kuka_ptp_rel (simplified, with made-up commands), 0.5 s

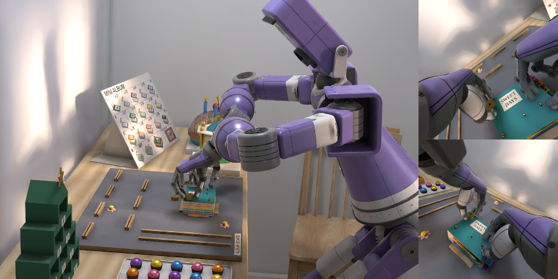R joints 111 41 -100 128 40 -56 91, 435 18 77, -10 33 -94, 95 31 1, 14, tips 15 33 124, 23 61 125, 6 62 126, -10 41 66. L joints 114 48 -98 128 41 -78 86, 478 112 79, 0 0 -100, -100 3 0, 22, tips 15 -27 124, 24 -65 125, 6 -65 125, -10 -41 59. Torso joints 383. Base. Camera 365 1854 763, 4 -96 -28, -100 -5 6

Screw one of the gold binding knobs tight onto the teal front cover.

R: PTP_REL {A1 0.01, A2 -0.05, A3 0.01, A4 0.02, A5 -0.02, A6 -0.07, A7 0.04}
R: GRIP(15.8)
L: PTP_REL {A1 -0.05, A2 0.96, A3 -0.12, A4 0.07, A5 0.29, A6 2.24, A7 -2.37}
L: GRIP(17.6)
L: SET_thumb({thumb_x -0.1, thumb_y 0.1, thumb_z 1.3})
L: SET_index({index_x 0.1, index_y 8.4, index_z 0.2})
L: SET_middle({middle_x -1.0, middle_y 1.6, middle_z 0.2})
L: SET_ring({ring_x 0.0, ring_y 0.0, ring_z 3.0})
